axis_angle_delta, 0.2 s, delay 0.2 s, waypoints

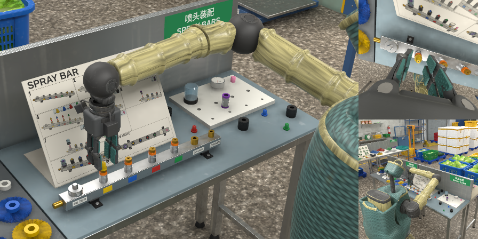R 640 285 122, 1 0 -100, -14 -99 0, 36. Base. Camera -344 1092 1050, 56 -63 -54, -72 -69 4

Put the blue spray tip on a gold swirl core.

position: -0.4 -4.9 3.8; rotation: -0.65 0.70 -0.30 0.3
base: 0.0 0.0 0.0
